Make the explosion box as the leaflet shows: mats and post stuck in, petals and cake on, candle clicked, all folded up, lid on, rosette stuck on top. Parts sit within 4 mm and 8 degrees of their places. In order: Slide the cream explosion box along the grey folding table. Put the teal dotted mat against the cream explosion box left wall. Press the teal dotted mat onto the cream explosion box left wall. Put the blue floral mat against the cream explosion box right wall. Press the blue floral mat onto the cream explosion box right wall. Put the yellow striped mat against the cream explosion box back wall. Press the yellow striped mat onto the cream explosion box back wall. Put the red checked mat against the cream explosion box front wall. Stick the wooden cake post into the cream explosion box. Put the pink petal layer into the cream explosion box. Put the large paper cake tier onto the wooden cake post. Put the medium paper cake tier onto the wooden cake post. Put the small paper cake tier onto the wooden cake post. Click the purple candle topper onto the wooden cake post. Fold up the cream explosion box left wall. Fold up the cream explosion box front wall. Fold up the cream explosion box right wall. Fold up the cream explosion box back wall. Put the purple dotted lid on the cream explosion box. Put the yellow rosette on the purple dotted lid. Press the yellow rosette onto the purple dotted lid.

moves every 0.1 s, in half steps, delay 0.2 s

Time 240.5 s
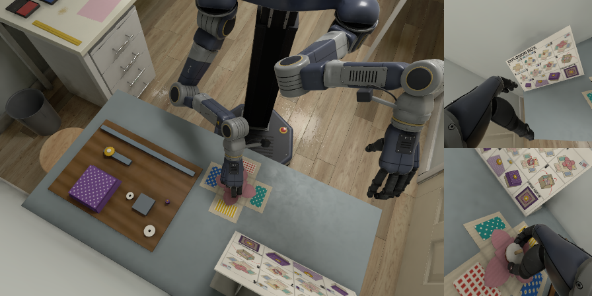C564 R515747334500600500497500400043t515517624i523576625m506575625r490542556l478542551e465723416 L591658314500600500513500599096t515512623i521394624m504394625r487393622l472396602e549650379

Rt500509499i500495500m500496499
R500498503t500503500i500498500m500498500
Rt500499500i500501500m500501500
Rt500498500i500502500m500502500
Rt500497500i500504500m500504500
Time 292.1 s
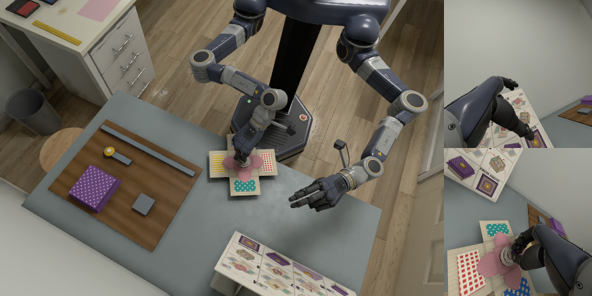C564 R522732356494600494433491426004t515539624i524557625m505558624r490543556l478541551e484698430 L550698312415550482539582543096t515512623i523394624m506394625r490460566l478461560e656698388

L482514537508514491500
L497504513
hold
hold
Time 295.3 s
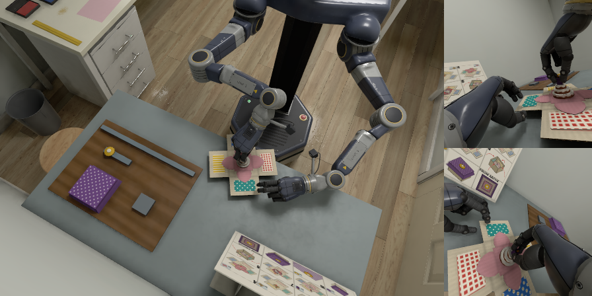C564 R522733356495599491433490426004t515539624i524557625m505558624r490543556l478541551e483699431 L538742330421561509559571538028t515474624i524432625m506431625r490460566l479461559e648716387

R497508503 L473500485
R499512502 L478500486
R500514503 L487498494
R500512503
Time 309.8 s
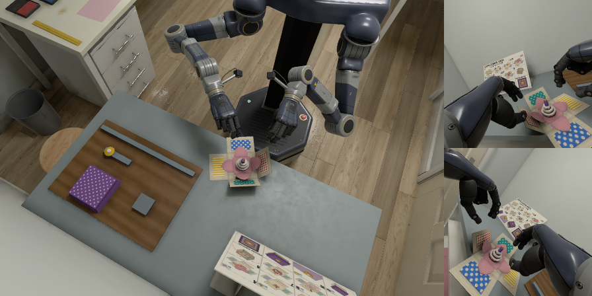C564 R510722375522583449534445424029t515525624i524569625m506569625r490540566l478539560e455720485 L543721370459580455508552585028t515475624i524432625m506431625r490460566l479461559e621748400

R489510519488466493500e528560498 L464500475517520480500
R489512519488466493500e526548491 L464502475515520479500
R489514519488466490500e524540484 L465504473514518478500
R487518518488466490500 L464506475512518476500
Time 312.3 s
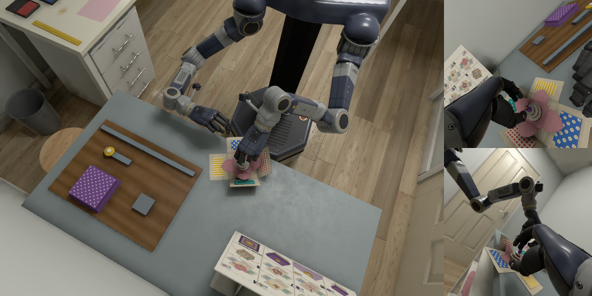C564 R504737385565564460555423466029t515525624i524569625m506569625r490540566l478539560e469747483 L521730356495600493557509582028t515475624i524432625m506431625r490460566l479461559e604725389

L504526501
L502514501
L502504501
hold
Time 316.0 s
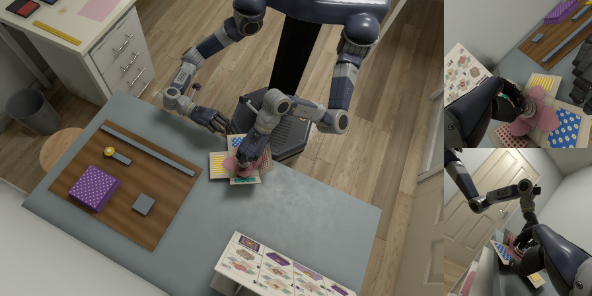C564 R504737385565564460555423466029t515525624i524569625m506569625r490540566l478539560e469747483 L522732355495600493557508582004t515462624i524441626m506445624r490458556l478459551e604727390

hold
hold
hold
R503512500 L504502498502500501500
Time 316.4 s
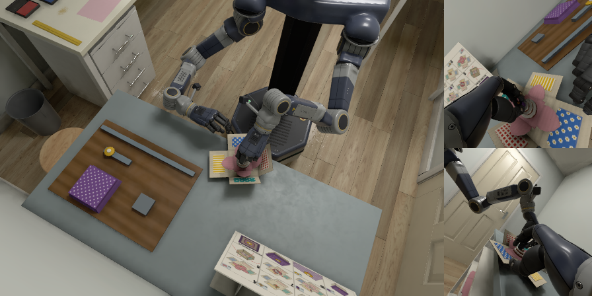C564 R504737385565564460555423466029t515525624i524569625m506569625r490540566l478539560e469747483 L522732355495600493557508582004t515462624i524442625m506445624r490457556l478459551e604727390

R504528498 L504504495506500502500
R508538496e508508499 L504506495507498504500
R511540493 L504506495509500505500
R520528488 L507506495510500503500
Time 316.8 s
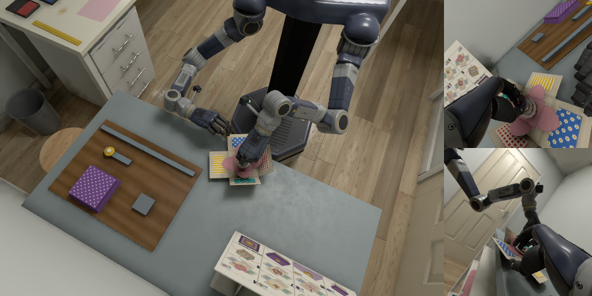C564 R504741384565564460555423466029t515525624i524569625m506569625r490540566l478539560e470748483 L522733355494600496557507582004t515462624i524442625m506445624r490457556l478459551e605727390

R530512483 L507506495510500503500
R531500485 L505506497507500504500
R526498488 L505506497506500502500
R516498493 L504510498
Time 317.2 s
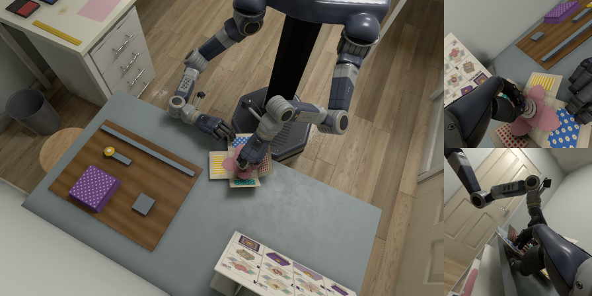C564 R509746381565564460555423466028t515526624i524569625m506569625r490540566l478539560e472750481 L522735354491600503557502582004t515462624i524442625m506445624r490457556l478459551e605728390

L502514501
L500512503497500500500
L500508506494500500500
L502510507492500501500t502482493i497512495m500505497
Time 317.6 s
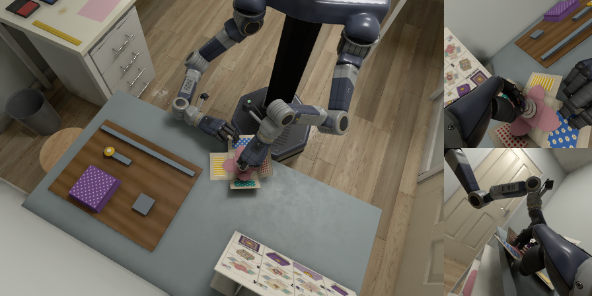C564 R512746380565564460555423466028t515526624i524569625m506569625r490540566l478539560e473750480 L522737354491599505557501582004t515462624i524442625m506445624r490457556l478459551e606729391

R502500501 L504510508490500499500
L502510507490500499500e510508501
R503496500 L502510507490500499500
R503484497t499499500 L502510507
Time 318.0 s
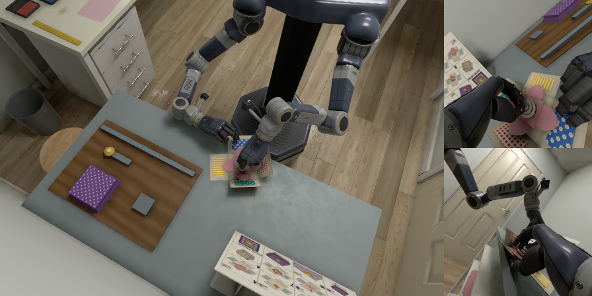C564 R511746380565564460555423466028t515526624i524569625m506569625r490540566l478539560e473750480 L522739355491600498557507582004t515462624i524442625m506445624r490457556l478459551e607732392

R502472491e486480486
R501464483
R502464476
R505466470
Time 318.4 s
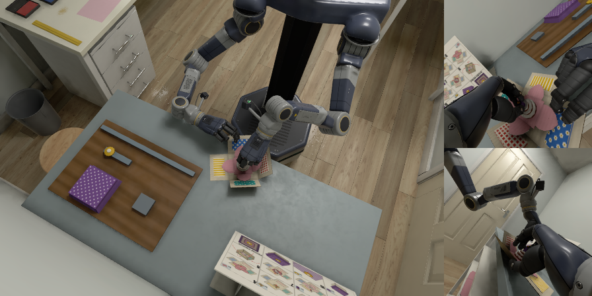C564 R512742378565564460555423466030t515524624i524569625m506569625r490540566l478539560e471749479 L522739355490599494557510582004t515462624i524441625m506445624r490457556l478459551e608732392

R504472464
R504480461t500502500
R504486459
R504494461 Li498514495m500505499
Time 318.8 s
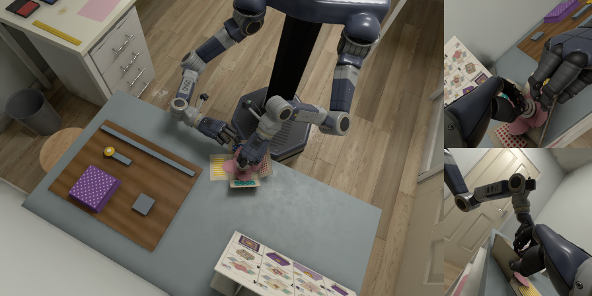C564 R512736371565564460555423466030t515524624i524569625m506569625r490540566l478539560e469744472 L522739355490599494557510582004t515462624i524441625m506445624r490457556l478459551e608732392

R505498470t500502500e500482469
R503500484
R501500498
R500498516t499501499
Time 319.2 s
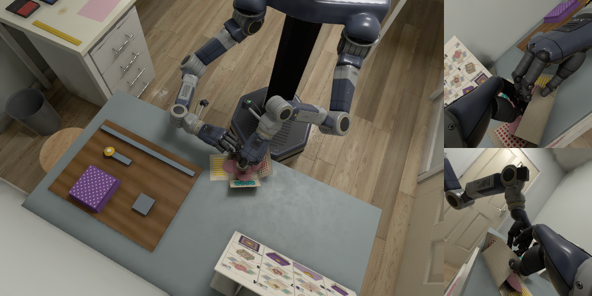C564 R513735363565564460555424466029t516525625i524569625m506569625r490540566l478539560e470740464 L522739355490599494557510582003t515462624i525442625m506445624r490457556l478459551e608732392

R498498530
R499506541
R497512550
R491516548t499499500
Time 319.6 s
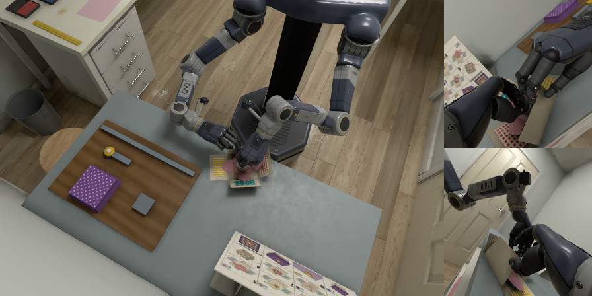C564 R512735368565564459555423466027t515527624i524569625m506569625r490540566l478539560e469741467 L522739355490599494557510582003t515461624i525442625m506445625r490457556l478459551e608732392

R482516543e497512534
R467502533t500499500e491496524
R451488521e487486512
R443488502500504500500
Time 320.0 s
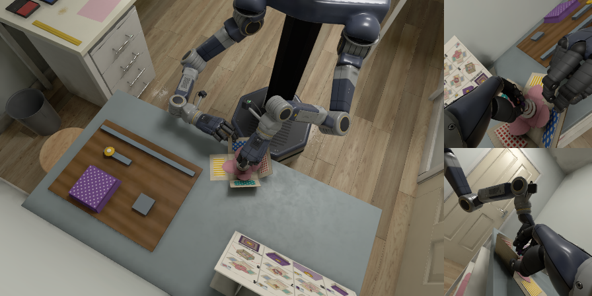C564 R509738377565564459555423466028t514526624i524569625m506569625r490540566l478539560e469746476 L522739355490599494557510582003t515461624i525442625m506445625r490457556l478459551e608732392

R443492481500512500500 L500508503
R450500460502518501500 L502500501
R457504448502520501500 L502490501
R471504457500516500500 L502478501
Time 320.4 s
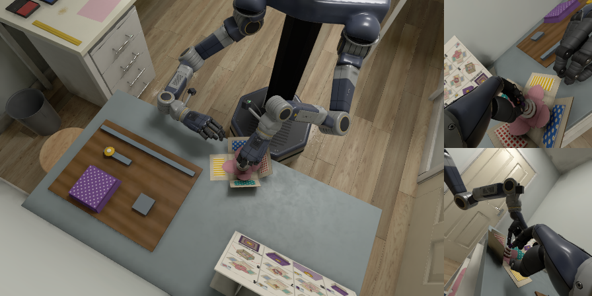C564 R496736376563564455552423463028t515525624i524569625m506569625r490540566l478539560e467743477 L522739355490599495557510582003t515462624i525442625m506445625r490457556l478459551e608732392

R484500473499512502500e498492487 L503470503t504483494
R495498488499506502500e497492495 L503470503
L503476503
R502500501 L502486501
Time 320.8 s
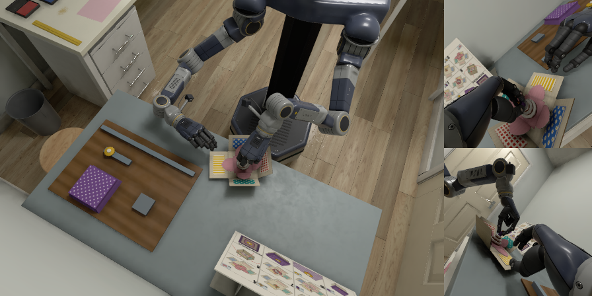C564 R490737367557565449549424457028t515525624i524569625m506569625r490540566l478539560e467741473 L522735355491599495557509582003t515462624i525442625m506445625r490457556l478459551e607730391

hold
Li496514494
hold
hold
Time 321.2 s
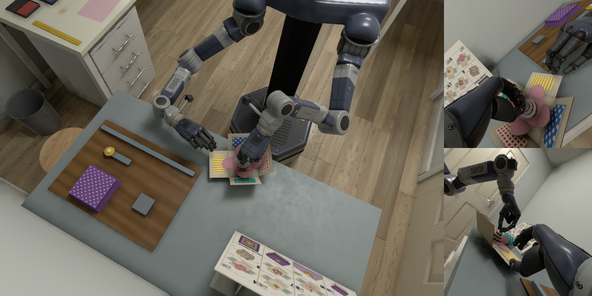C564 R490737367557564449548424457028t515525624i524569625m506569625r490540566l478539560e467741473 L522732355491599495557509582003t516462624i525442625m506445625r490457556l478459551e606728390

hold
hold
R504498501
hold
hold
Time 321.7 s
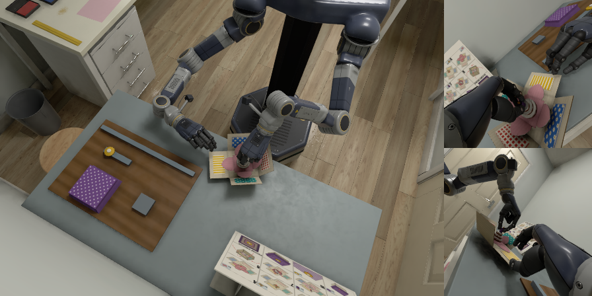C564 R490737367557564449548424457028t515525624i524569625m506569625r490540566l478539560e467741473 L522732355491599495557509582004t516462624i524442625m506445625r490457556l478459551e606728390

hold
R499512502 L504502501499500504500
R499528502 L506506502499500507500
R500538500 L509508502498498509500
R503540497500498500500 L509508502498500509500
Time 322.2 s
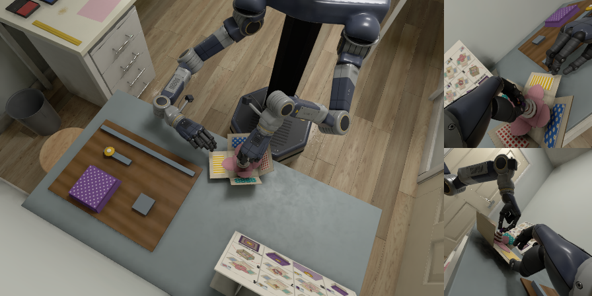C564 R490738367557564449548424457028t515525624i524569625m506569625r490540566l478539560e467741473 L522733355490599495557510582004t516462624i524442625m506445625r490457556l478459551e607729390

R513526490 L509508502501500508500
R525508482 L509508502501500508500
R527500481e502496486 L507508501
R523500482t500500501 L503508500
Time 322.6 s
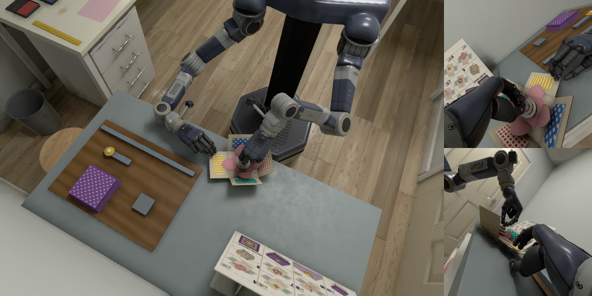C564 R490746366558564450548423458028t515525624i524569625m506569625r490540566l478539560e469744472 L523735355484598494556514582004t516462624i524442625m506445625r490457556l478459551e610733392

R513498490 L502508501
L500508503
Rt500498500 L499508502500500497500
L499506502500500494500
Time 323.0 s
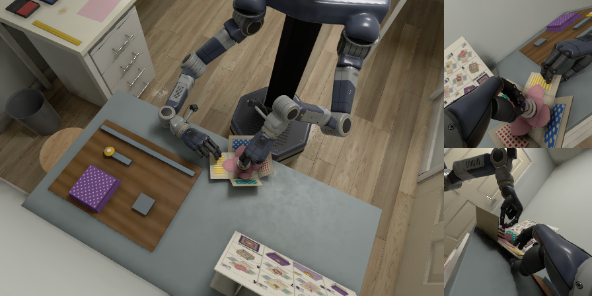C564 R495746362558564450549424458027t515526624i524569625m506569625r490540566l478539560e470743469 L524737355482598494556515582004t516462624i524442625m506445625r490457556l478459551e611736393

L497508500501500490500
L497510500502500488500
Rt501498501 L496510502501500490500
R503496503 L496510502501500490500
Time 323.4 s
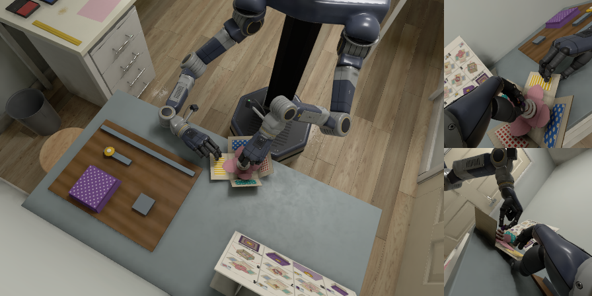C564 R495746362558564450549424458028t515526624i524569625m506569625r490540566l478539560e470743469 L523738355486599494556513582003t516462624i524442625m506445625r490457556l478459551e610735392

R506486502 L499510502
R512474502
R520464501
R526462501t500502499
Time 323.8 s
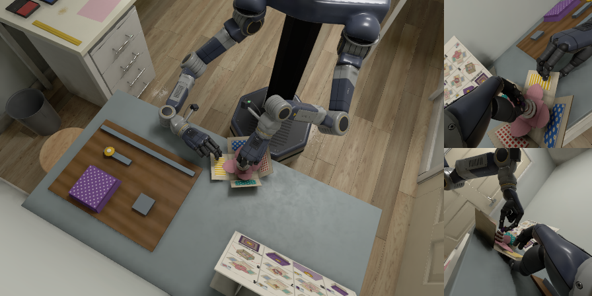C564 R495745362558564450549424458030t515524625i524569625m506569625r490540566l478539560e470743469 L522739355492600494557509582003t516462624i524442625m506445625r490457556l478459551e607732392

R531466503
R539472504t500503499e496496505
R541478504t501504499e496498505
R543486505e502504504
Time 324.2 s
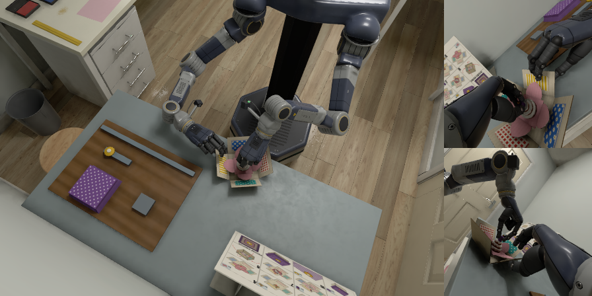C564 R500738362557565450549424458032t515522625i524569625m506569625r490540566l478539560e469742470 L522739355492600494557509582003t516462624i524442625m506445625r490457556l478459551e607732392

R541494504t501504499e506508502
R534500503t501504500e504506501
R521500502
R504500501
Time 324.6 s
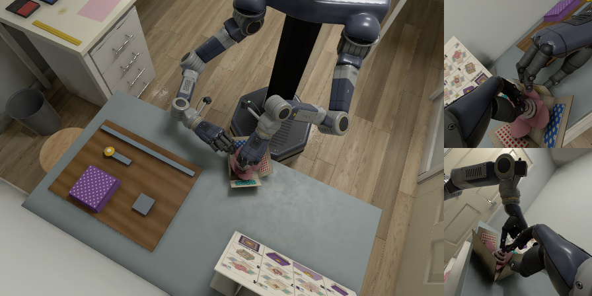C564 R509735363557565450549424458030t515524624i524569625m506569625r490540566l478539560e469743471 L522739355492600494557509582003t516462624i524442625m506445625r490457556l478459551e607732392

R486500498
R470500498t502502500
R456506497
R449514499t501500500
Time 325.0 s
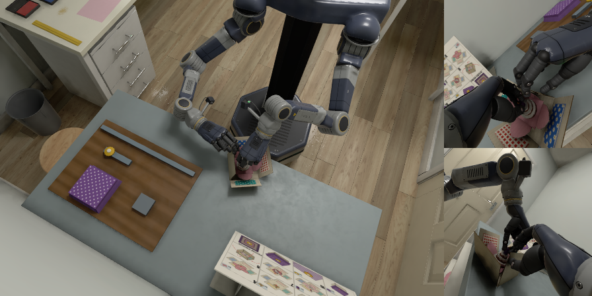C564 R510735363558564450549424458027t515527624i524569625m506569625r490540566l478539560e469743471 L522739355492600494557509582003t516462624i524442625m506445625r490457556l478459551e607732392

R453514510t500498500
R457508524t499498500e493498518
R462494539t499498500e487496531
R470476548
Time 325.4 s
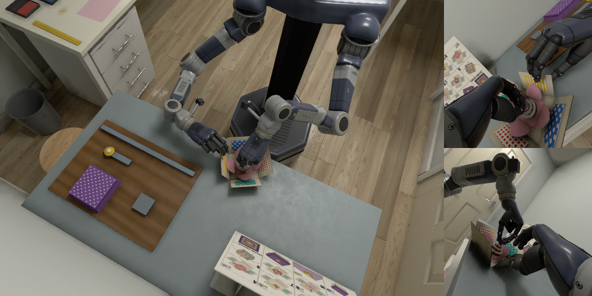C564 R500737364558564450549423458026t516527624i524569625m506569625r490540566l478539560e469743471 L522739355492600494557509582003t516462624i524442625m506445625r490457556l478459551e607732392

R481452539
R489436522
R498442509 L502504501
R502458501e487476497 L502500501
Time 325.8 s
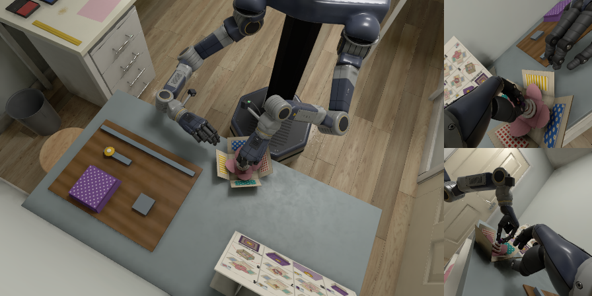C564 R493732372558564449548423458028t515525624i524569625m506569625r490540566l478539560e466741477 L522739355492600494557509582003t516462624i524442625m506445625r490457556l478459551e607732392

R503478500 L502500501
L502500501
hold
hold
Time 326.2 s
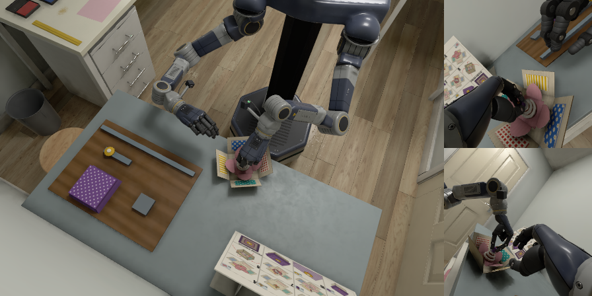C564 R492723373558565450549424458028t515525624i524569625m506569625r490540566l478539560e463737477 L522739355492600495557509582003t516462624i524442625m506445625r490457556l478459551e607732392

Lt502491497i498508497m500502499
Lt500499500i500501500m500501500
Lt500502500i500499500m500498500
Lt500503500i500497500m500497500
Lt500503500i500496500m500496500
Lt500508500i500492500m500490501r500501502l500501501
L502498501t500509500i499491500m500488500r500503503l501503503
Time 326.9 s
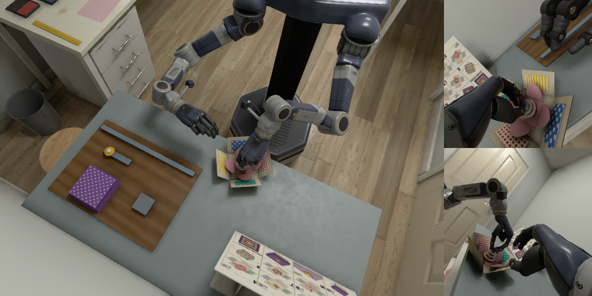C564 R492723373558564450549423458028t515525624i524569625m506569625r490540566l478539560e463737477 L522739355492600495557509582009t515465624i525440625m506443625r490457556l478459551e607732392

Li499495500m500492500r500502506l501502505
Lr500501504
Lr500500503
L502490501r500500502l500499503
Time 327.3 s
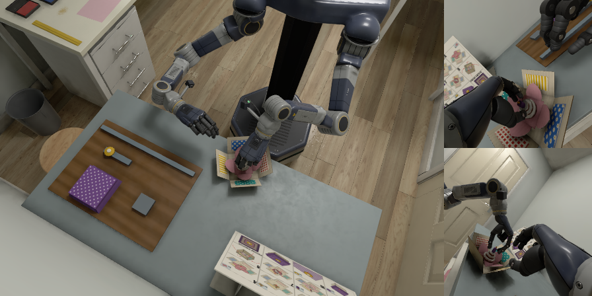C564 R492723373558564450549423458028t515525624i524569625m506569625r490540566l478539560e463737478 L522739355492600495557509582027t515474624i524431625m506432625r490460560l479461555e607732392

L502476501r500500502l500500504
L503460503r500500502l500500502
L504448501r500500502l500500501
L503448500r500500502l500500501e489464488
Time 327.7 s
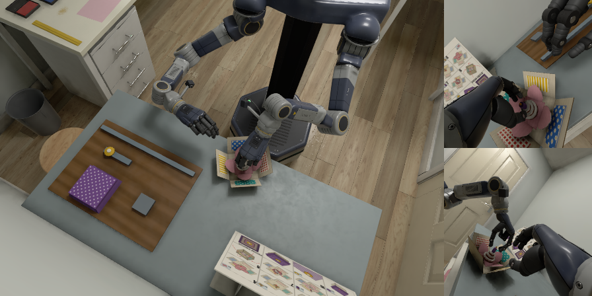C564 R492723373558564450549423458028t515525624i524569625m506569625r490540566l478539560e463737477 L522736355492600495557509582028t515474624i524432625m506432625r490460563l478461559e606731391

L502458501r500500502e493468489
L502472501
hold
hold
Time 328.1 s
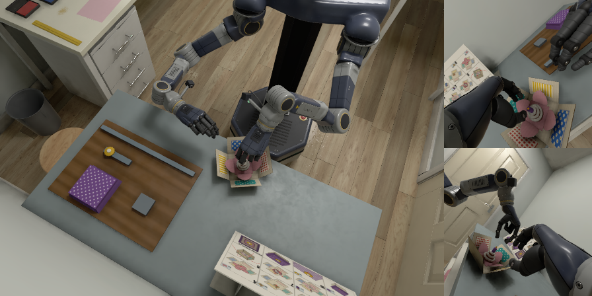C564 R492723373558564450549423458028t515525624i524569625m506569625r490540566l478539560e463737477 L522726355492600495557509582028t515474624i524432625m506432625r490460566l478461560e604724389

hold
R502494501 L504494501
R502482501e500482497 L503482503e500484500
R503466503e501466498 L502466501e499466502
R503452503e501456498 L502452501e497454500
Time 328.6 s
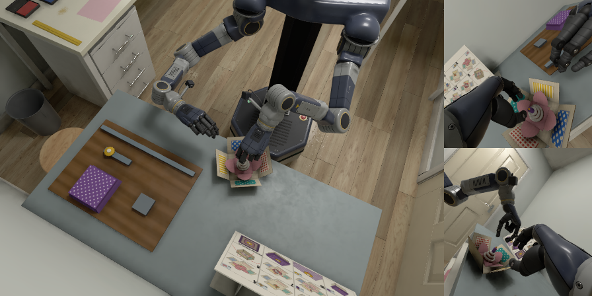C564 R492723373558564450549423458028t515525624i524569625m506569625r490540566l478539560e463737477 L522725355492600495557509582028t515474624i524432625m506432625r490460566l478461560e604723389

R503446503e498454496 L503446503e496452499
R503450500e498456496 L503450503e497454500
R503456500e500458497 L503456500e500458500
R502460501e501460498 L503462500e500460500
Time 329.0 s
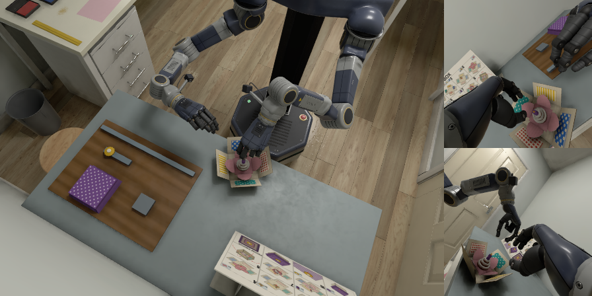C564 R492713373558564450549423458028t515525624i524569625m506569625r490540566l478539560e463728477 L522715355492600495557509582028t515474624i524432625m506432625r490460566l478461560e604714388

R503464503e501462498 L502464501e502464501
R503474503e503466500 L503474503e503470503
hold
hold
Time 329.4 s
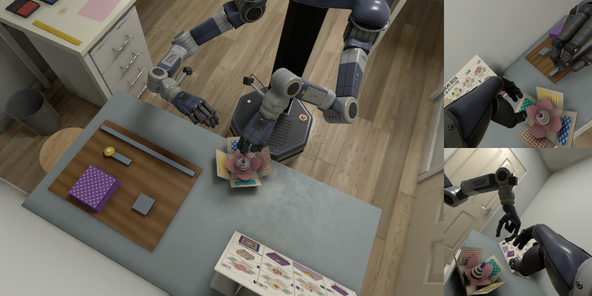C564 R492704373558564450549423458028t515525624i524569625m506569625r490540566l478539560e463719477 L522707355492600495557509582028t515474624i524432625m506432625r490460566l478461560e604705388

R503498500
hold
hold
B500499501
